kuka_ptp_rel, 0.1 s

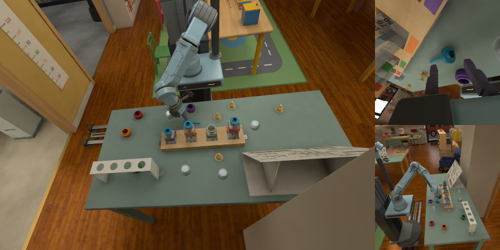R joints -26 41 -53 111 41 74 -42, 539 -27 69, 9 32 -94, -61 -73 -31, 47. Torso joints 497. Base. Camera 1086 75 806, -56 -10 -82, 2 99 -13

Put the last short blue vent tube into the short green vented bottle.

PTP_REL {A1 2.02, A2 0.72, A3 0.64, A4 -0.87, A5 -0.20, A6 3.87, A7 3.37}
